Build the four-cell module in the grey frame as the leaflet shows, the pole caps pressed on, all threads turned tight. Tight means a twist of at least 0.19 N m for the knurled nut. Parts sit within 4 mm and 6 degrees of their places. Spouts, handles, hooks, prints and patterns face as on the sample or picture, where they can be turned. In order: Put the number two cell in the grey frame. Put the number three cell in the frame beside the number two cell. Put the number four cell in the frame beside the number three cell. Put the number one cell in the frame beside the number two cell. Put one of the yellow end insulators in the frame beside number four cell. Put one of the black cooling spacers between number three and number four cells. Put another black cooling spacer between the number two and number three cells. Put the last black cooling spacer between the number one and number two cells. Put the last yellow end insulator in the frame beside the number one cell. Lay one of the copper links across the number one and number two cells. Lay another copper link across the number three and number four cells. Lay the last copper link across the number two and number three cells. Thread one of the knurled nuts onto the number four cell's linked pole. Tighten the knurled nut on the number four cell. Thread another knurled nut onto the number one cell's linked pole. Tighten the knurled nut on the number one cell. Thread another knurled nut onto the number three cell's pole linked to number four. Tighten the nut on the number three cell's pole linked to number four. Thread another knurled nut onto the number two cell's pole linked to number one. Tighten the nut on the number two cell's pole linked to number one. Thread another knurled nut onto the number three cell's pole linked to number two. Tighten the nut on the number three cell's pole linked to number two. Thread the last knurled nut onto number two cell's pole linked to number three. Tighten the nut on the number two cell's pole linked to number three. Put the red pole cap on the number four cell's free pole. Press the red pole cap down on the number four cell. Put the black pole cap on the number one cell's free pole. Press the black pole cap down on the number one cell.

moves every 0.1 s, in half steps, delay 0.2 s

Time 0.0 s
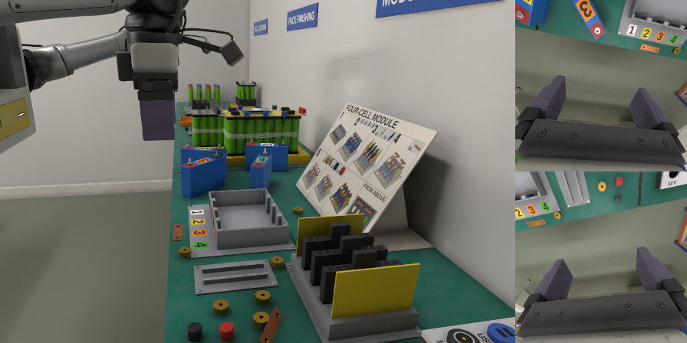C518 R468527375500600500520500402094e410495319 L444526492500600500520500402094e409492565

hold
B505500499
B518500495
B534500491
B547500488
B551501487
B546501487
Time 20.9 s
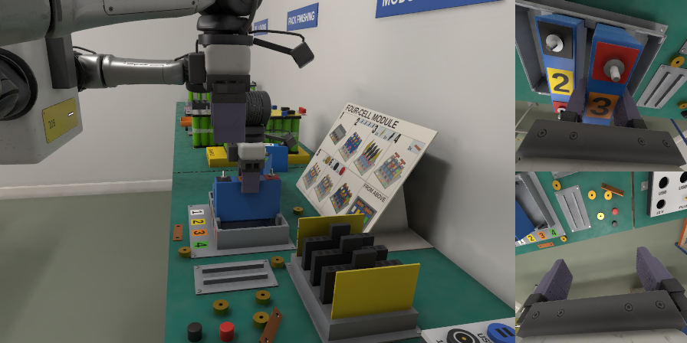C518 R490527374500600500515500401094e430495321 L496578447499600500520500402039e462519519

L503510499
L503512499501500498510
L503506499499500497507
hold
L503502499500500500500
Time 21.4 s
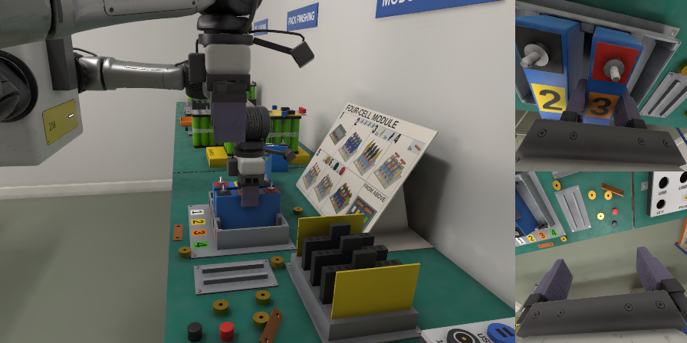C518 R491527374500600500515500401094e430495321 L496584447499600500520500402039e462520519

hold
hold
hold
hold
hold
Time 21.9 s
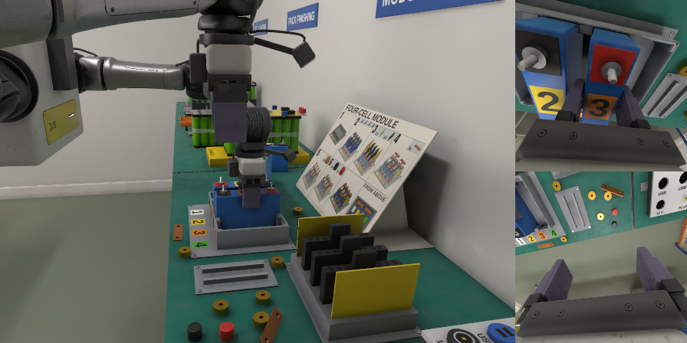C518 R491527374500600500515500401094e430496321 L497584447499600500520500402046e462521518

hold
L499480502
L499460502500500500512
L502438501
L502428501
L502436508500496500500
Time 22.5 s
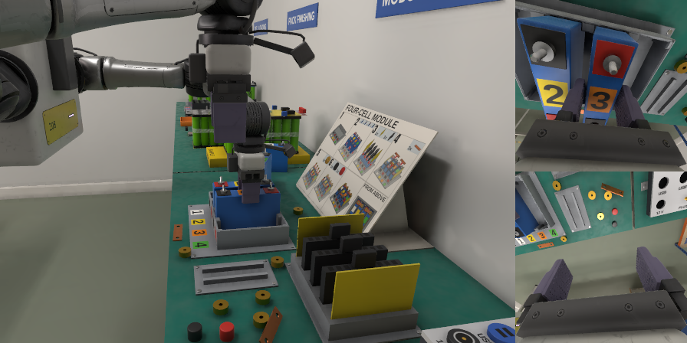C518 R491527374500600500515500401094e430496321 L497579447500600500520500402046e461517519

L502454523500488500500e497470522
L503478550500476500500e496478543
L508494575500464500500e492484564
L511506600500452500500
L513508619500444500500
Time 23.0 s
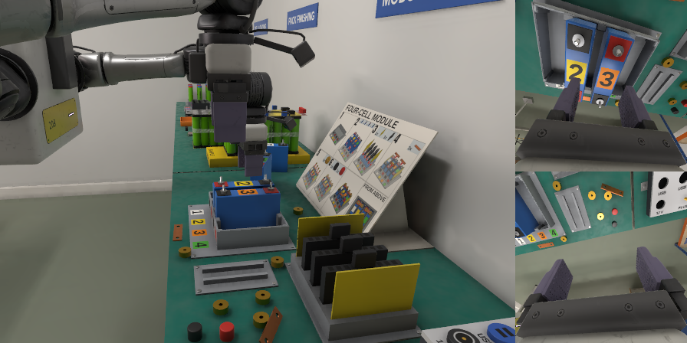C518 R491527374500600500515500401094e430495321 L498566455500600500533500406058e460509529

L513510626500442500500
L513510626502440501500e469498592
L513510623502440501500e468498582
L515510620500442500500e462498580
L514510610500448500500
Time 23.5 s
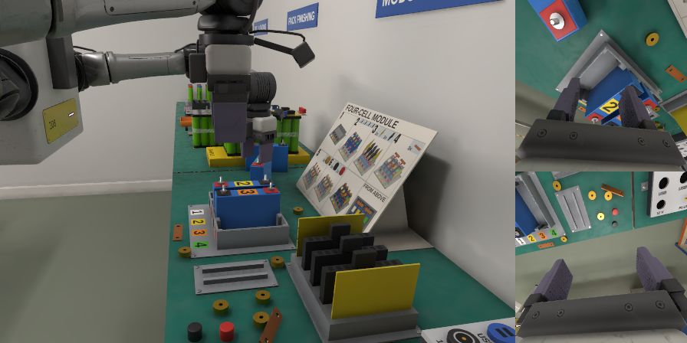C518 R491527374500600500515500401094e430495321 L502569490500600500580500440058e453509554

L511508596500454500500
L508504575500462500500
L507504559500472500500
L505502539501482498500
L504502524501488498500
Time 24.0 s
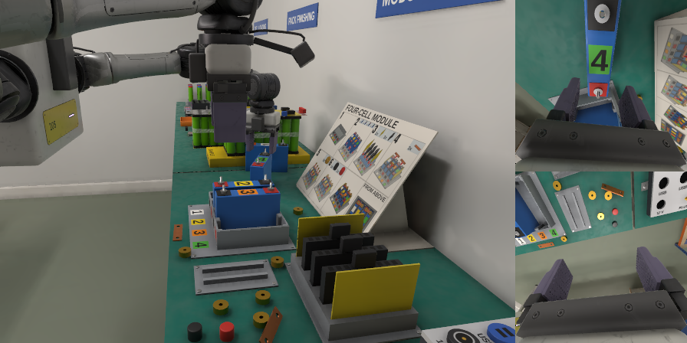C518 R491527374500600500515500401094e430496321 L504571512500600500596500473058e445511568

hold
L501500503
hold
hold
L498520499
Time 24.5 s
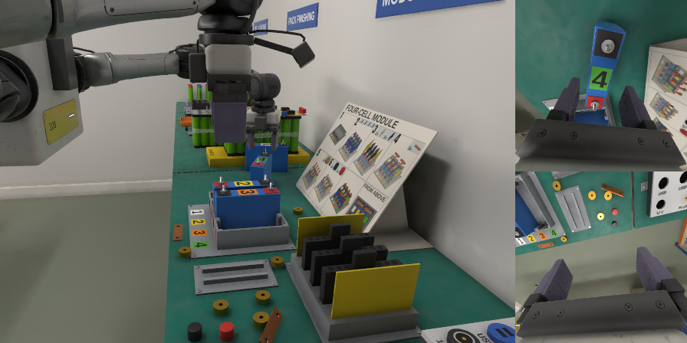C518 R491527374500600500515500401094e430496321 L505571517501600500598499481058e444511570

L498540499
L498554499501500503500e507524493
L500554500e508522491
L500544500e503516495
L499528502
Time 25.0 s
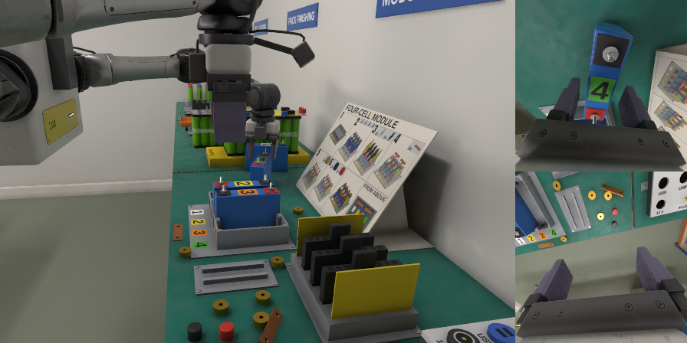C518 R491527374500600500515500401094e430495321 L505581517499600500598501481058e445515569

L499512502
hold
L500500500500500500471
hold
hold
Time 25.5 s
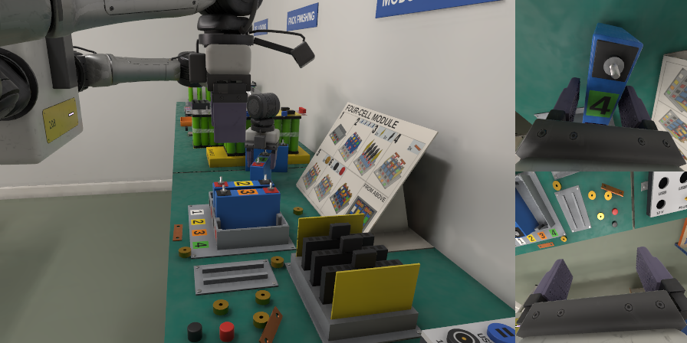C518 R491527374500600500515500401094e430495321 L505585517499600500598501481058e446517569

hold
hold
hold
hold
hold
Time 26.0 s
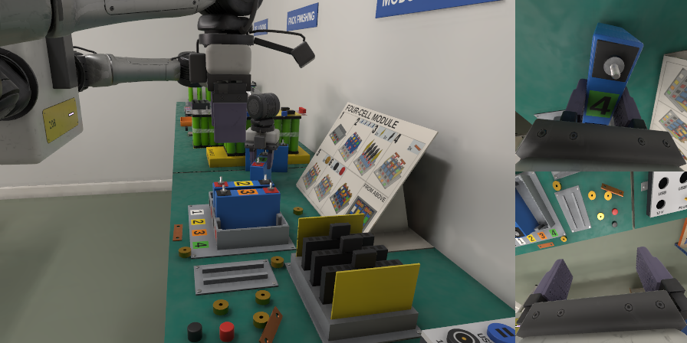C518 R491527374500600500515500401094e430495321 L505585517500600500598501480039e446517569

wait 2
L500482500
L500458500
L503422495499502497500
L506392487499506497500
L504388464500514500500
L500402438500524500500e519452464
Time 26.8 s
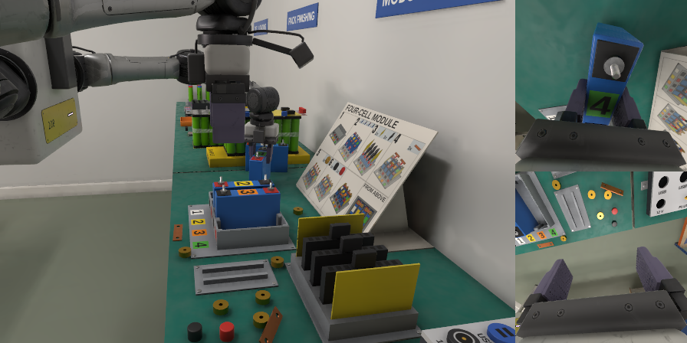C518 R490527374500600500515500401094e430495321 L504572516500600500598500479039e445511569

L496428407498536499500e528460447
L496446385498546499500e536472430
L496460375500550500500e539482418
L496466375500550500500e536484411
L495468372500550500500e534488405
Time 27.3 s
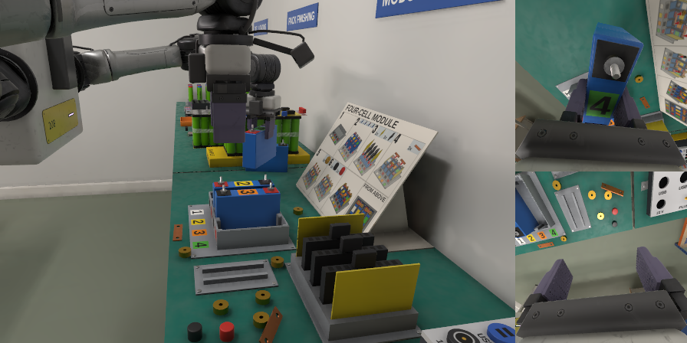C518 R490527374500600500515500401094e430495321 L503556494499600500587501451039e452503554

L494468374500550500500e530490400
L493468371498550499500e525492397
L494470374498548499500e517490394
L495474380500548500500e510494394
L496484390500544500500e506502396
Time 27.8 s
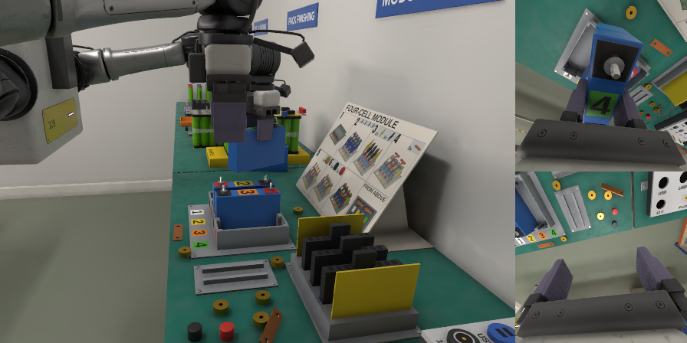C518 R490527374500600500515500401094e430495321 L501549460500600500555500416039e459501527

L495508409500536500500e502510413
L497532431500528500500e501522433
L500558460500518500500e502534456
L501574477498508499500e504540476
L502572494501502498500e504540491
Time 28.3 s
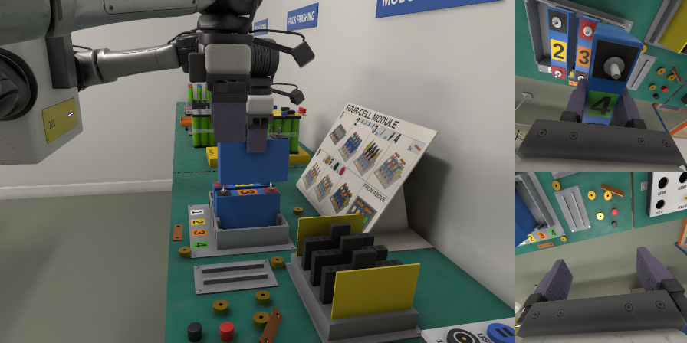C518 R490527374500600500515500401094e430495321 L499553435499600500523500403039e460506505

L502558501e503536499
L503536502500500500500e502524501
L503518502e501512503
L502504501
hold
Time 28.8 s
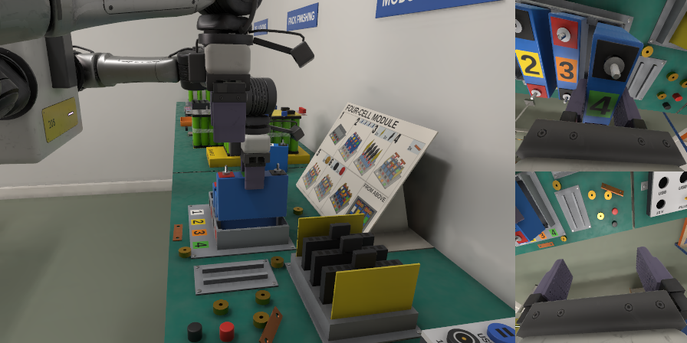C518 R490528374500600500515500401094e430495321 L499569433500600500520500402039e461514504

hold
hold
L502500501
L502510501
L502516501e499502502
L501518498
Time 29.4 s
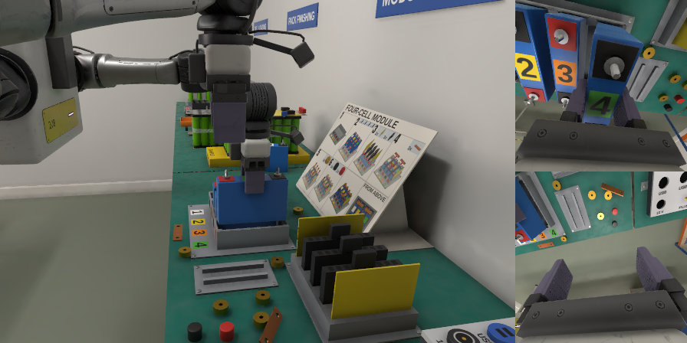C518 R490527374500600500515500401094e430495321 L499571433500600500520500402039e461516504

L503524499
L502534501
L502530501
L502522501
L503514499
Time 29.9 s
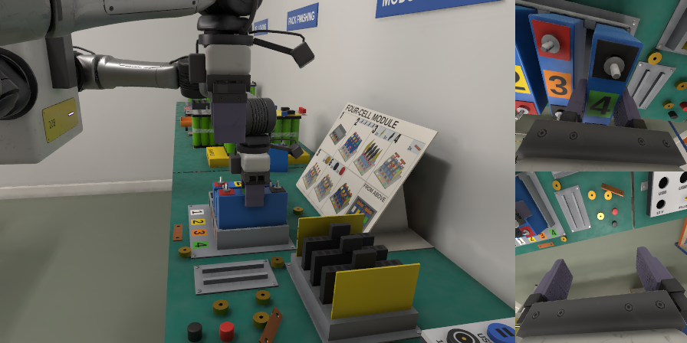C518 R490527374500600500515500401094e430495321 L499580433500600500520500402039e461520504

L503514499498500499510
L501506498498500499507
hold
hold
L499502502
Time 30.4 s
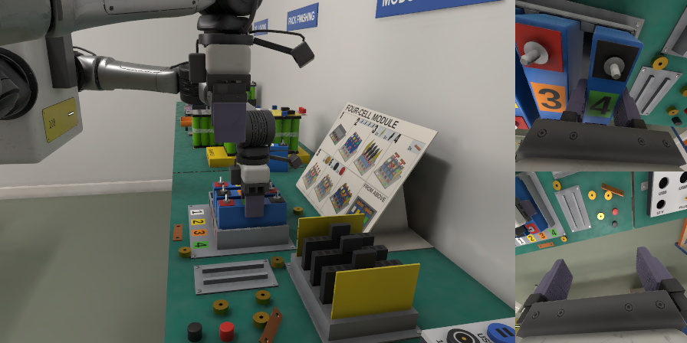C518 R491527374500600500515500401094e430495321 L499584433500600500520500402046e461522503

hold
hold
hold
hold
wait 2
L500486500
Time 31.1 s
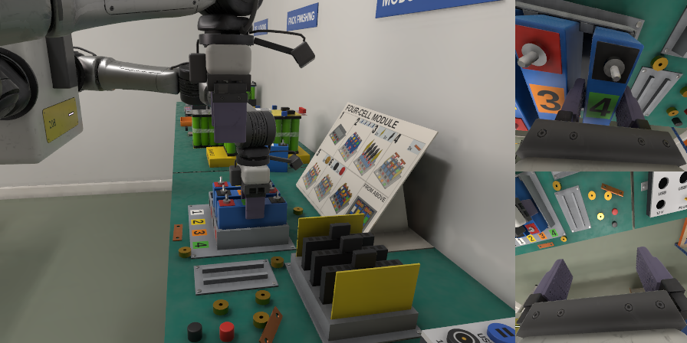C518 R491527374500600500515500401094e430495321 L499584433500600499520499402046e461522504

L500472500
L500456500
Re500502500 L500448500e502464501
L500452500
L500460500
